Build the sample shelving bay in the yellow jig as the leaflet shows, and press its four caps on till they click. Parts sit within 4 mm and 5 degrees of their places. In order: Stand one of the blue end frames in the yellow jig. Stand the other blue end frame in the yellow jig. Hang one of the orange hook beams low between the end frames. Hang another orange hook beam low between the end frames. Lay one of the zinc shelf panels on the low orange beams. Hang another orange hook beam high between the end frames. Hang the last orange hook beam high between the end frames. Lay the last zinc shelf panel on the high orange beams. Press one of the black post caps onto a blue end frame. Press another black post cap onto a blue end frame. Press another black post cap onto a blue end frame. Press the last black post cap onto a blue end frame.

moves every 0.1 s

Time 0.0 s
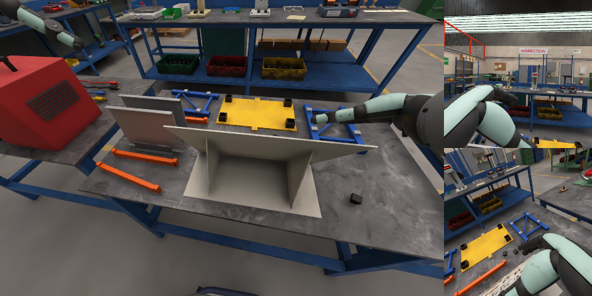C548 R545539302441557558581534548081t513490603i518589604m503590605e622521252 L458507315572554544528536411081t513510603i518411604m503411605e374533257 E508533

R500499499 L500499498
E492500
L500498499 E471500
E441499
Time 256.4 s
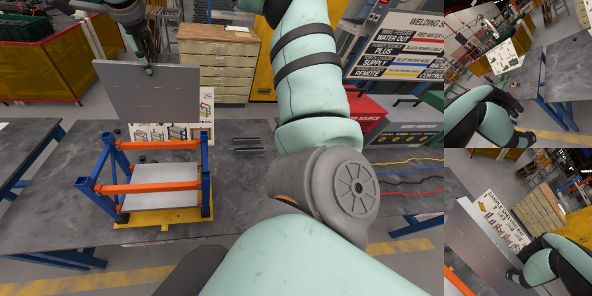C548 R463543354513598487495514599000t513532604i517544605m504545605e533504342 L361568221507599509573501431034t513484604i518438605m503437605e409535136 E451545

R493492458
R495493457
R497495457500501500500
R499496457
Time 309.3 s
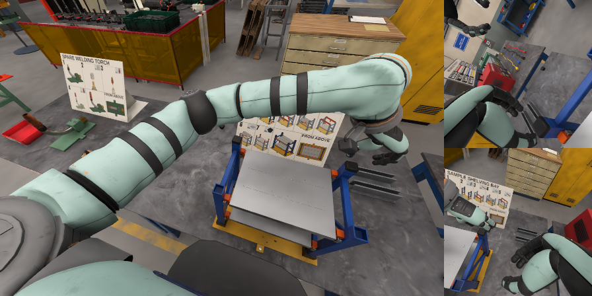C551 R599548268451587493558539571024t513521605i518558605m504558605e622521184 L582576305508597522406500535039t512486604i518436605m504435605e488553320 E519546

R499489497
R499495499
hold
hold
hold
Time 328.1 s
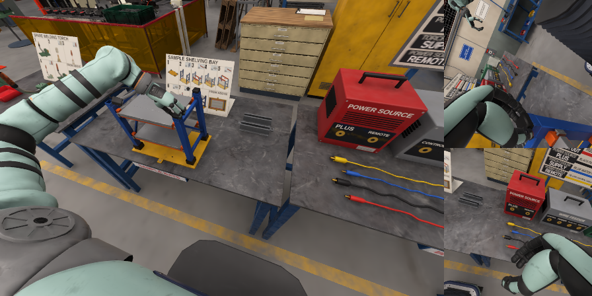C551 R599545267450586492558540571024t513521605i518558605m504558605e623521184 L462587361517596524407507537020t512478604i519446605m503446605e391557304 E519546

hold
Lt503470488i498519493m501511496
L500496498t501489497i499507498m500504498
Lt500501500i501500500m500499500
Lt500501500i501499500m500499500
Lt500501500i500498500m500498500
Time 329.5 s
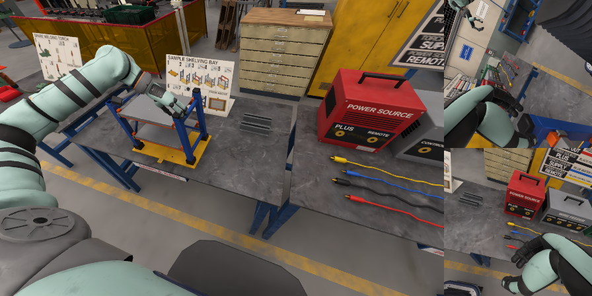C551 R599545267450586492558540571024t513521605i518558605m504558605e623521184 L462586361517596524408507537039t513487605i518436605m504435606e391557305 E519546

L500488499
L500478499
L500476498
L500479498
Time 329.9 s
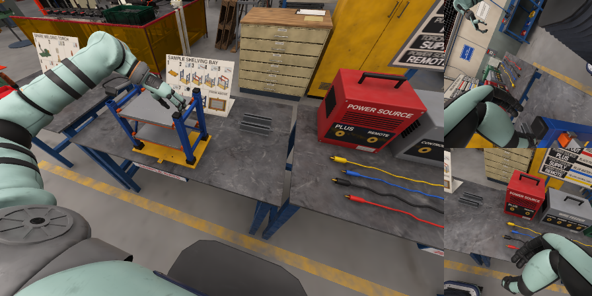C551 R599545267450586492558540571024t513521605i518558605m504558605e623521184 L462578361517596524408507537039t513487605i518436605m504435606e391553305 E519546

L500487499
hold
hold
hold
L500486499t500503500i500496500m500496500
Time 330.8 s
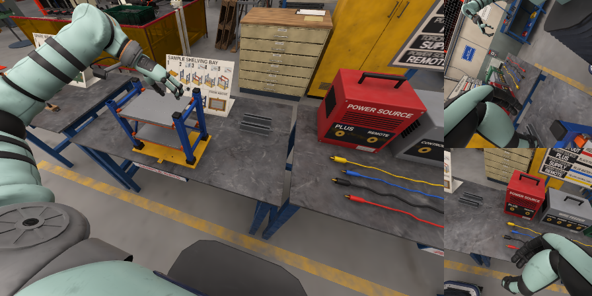C551 R599545267450586492558540571024t513521605i518558605m504558605e623521184 L462566361517596524408507537046t513490605i518432605m503431606e392547307 E519546

L499494499
hold
L500499499
hold
hold
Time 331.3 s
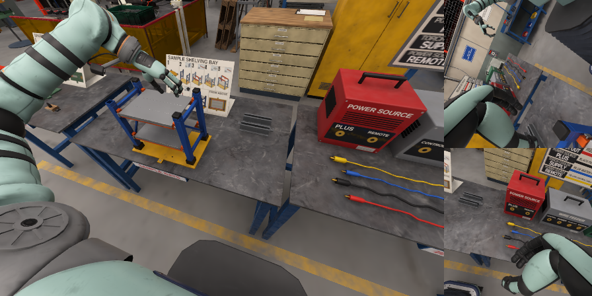C551 R599545267450586492558540571024t513521605i518558605m504558605e623521184 L462565361517596524408507537046t513490605i518432605m503431606e393547307 E519546

B500501500
B502506500
B505513500
B507519500
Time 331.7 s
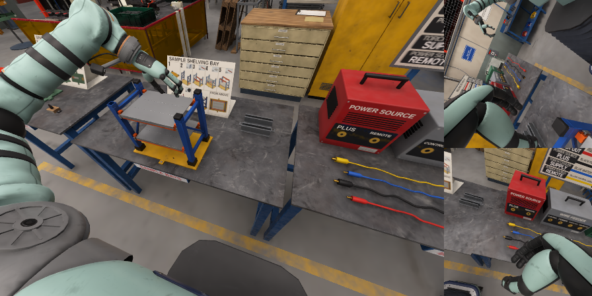C551 R599545268450586493558540571024t513521605i518558605m504558605e622521185 L462564361517596524407507537046t513490605i518432605m503431606e392547308 E519546

B509525500
B511532500
B513537500
B514542500
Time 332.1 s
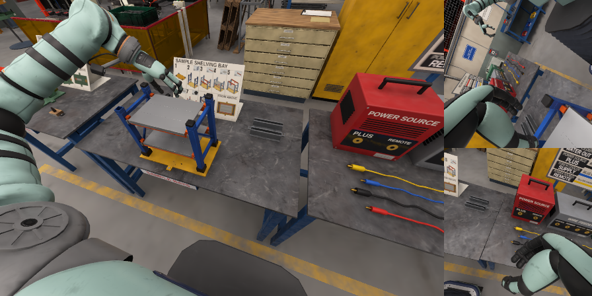C551 R599545268450586492558540571024t513521605i518558605m504558605e625521183 L462565361517596524407507537046t513490605i518432605m503431606e394547306 E519546

B516548501
B518553501
B520556500
B521559500
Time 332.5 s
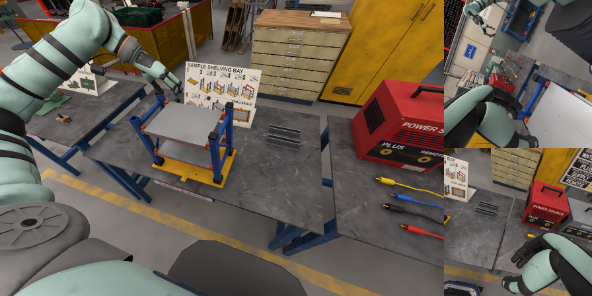C551 R599545268450586492558540571024t513521605i518558605m504558605e626521183 L462565361517596524407507537046t513490605i518432605m503431606e395547305 E519546

B522562500
B522564500
B522566501
B523567501
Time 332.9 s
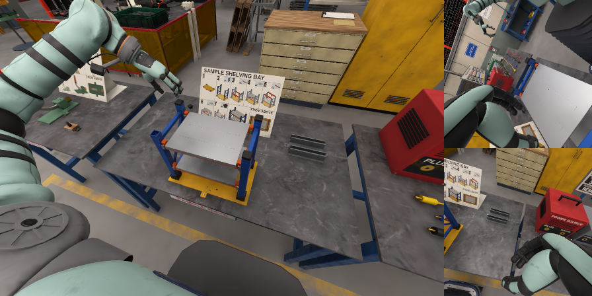C551 R599545267450586492558540571024t513521605i518558605m504558605e626521182 L462565361517596524408507537046t513490605i518432605m503431606e395547305 E519546

B524567500
B523566500
B522565501
B522564501
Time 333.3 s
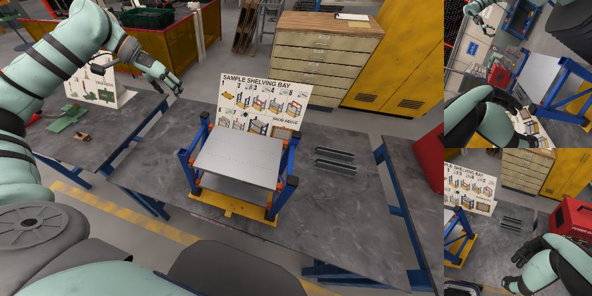C551 R599545267450586492558540571024t513521605i518558605m504558605e626521181 L462565361517596524408507537046t513490605i518432605m503431606e396547304 E519546

B522562500
B520558500
B519554500
B518551500
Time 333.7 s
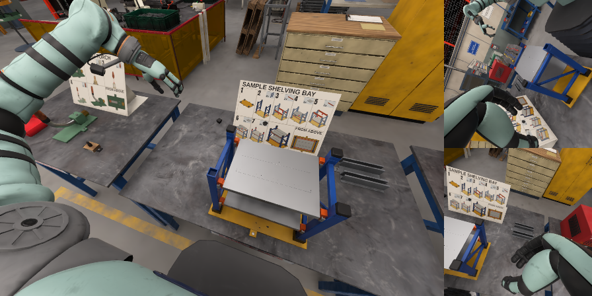C551 R599545267450586492558540571024t513521605i518558605m504558605e626521182 L462565360518596524408508537046t513490605i518432605m503431606e396547305 E519546

B516546500
B514541500
B512535500
B510529501
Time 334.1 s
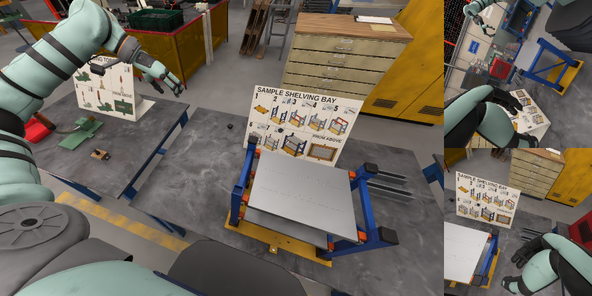C551 R599545267450586492558540571024t513521605i518558605m504558605e625521182 L462565360518596524408508537046t513490605i518432605m503431606e395547305 E519546

B508524501
B506517500
B504510500
hold
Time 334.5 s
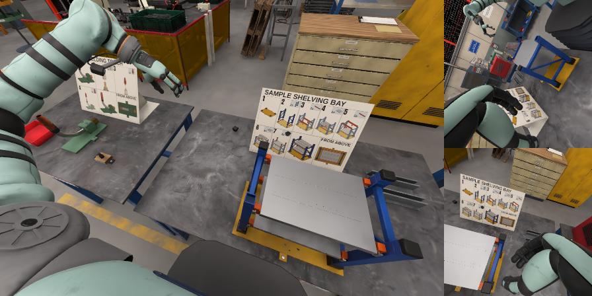C551 R599545267450586492558540571024t513521605i518558605m504558605e624521183 L463565360518596524408508537046t513490605i518432605m503431606e394547306 E519546

hold
hold
hold
hold
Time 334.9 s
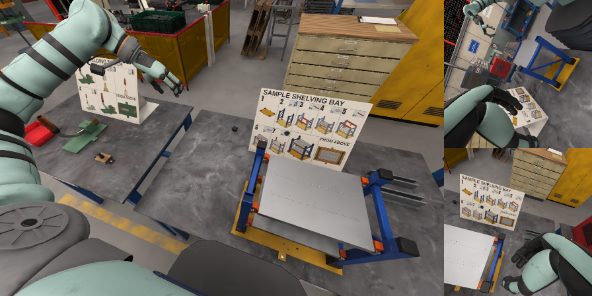C551 R599545267450586492558540571024t513521605i518558605m504558605e622521184 L462564361517596524408507537046t513490605i518432605m503431606e392547307 E519546

hold
R499501500 L499502500
R500508500e495501498 L500509499e501514503
R501517499e491505497 L501517499e501525505
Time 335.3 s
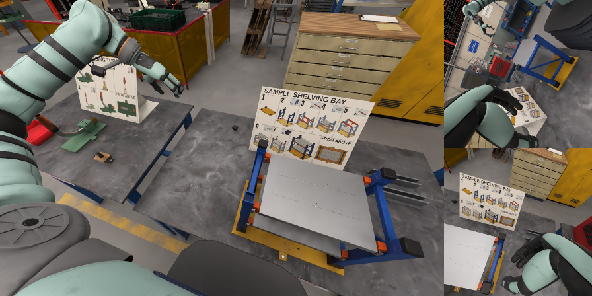C551 R599546267450586492558540571024t513521605i518558605m504558605e622518183 L462566360517596524408507537046t513490605i518432605m503431606e392547306 E519546

R501524500499500500500e489509496 L501523500499500500500e501528505
R500524500e487508495 L500524501e499527503
R499522499e486509495 L499522500e498525502
R499518498e486510495 L499518497e498523502
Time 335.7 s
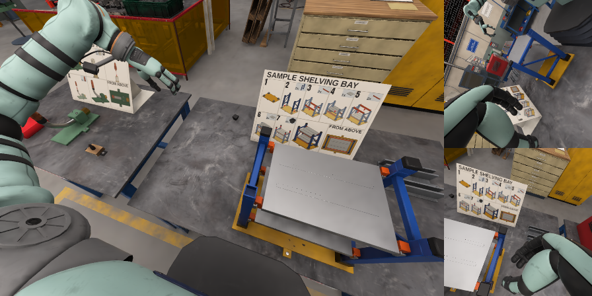C554 R597546262450586491558540571024t513521605i518558605m504558605e614510175 L460566355517596523407508537046t513490605i518432605m503431606e390547302 E519546

R499512497501500500500e486511497 L499511496501500500500e498520503
R499503496e489505497 L499502497e499511502
R500498497501500500500
L500497498
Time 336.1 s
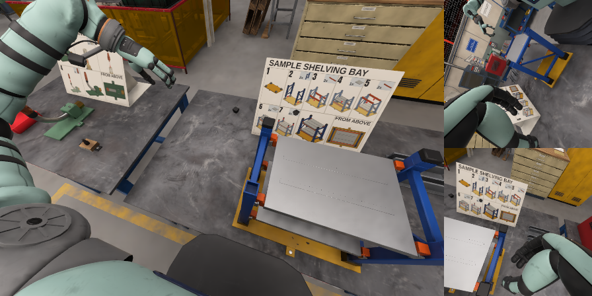C555 R596542259451587492558539571024t513521605i518558605m504558605e608507171 L458561351517596524407507537046t513490605i518432605m503431606e388547299 E519546

hold
hold
L502500502500497499500
L505501505500493498500
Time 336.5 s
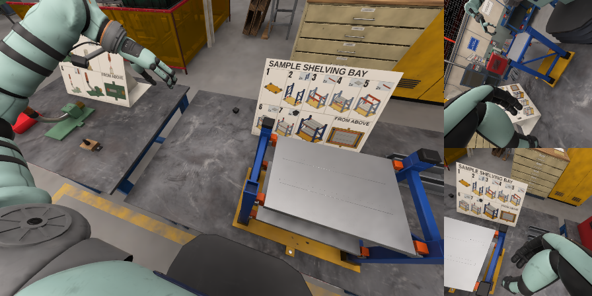C555 R596542259451587492558539571024t513521605i518558605m504558605e609507171 L459562352517595524406508534046t513490605i518432605m504431606e388547300 E519546

L513504510499488498500
L520507516499484498500
L525510521500483497500
L528514525500482497500
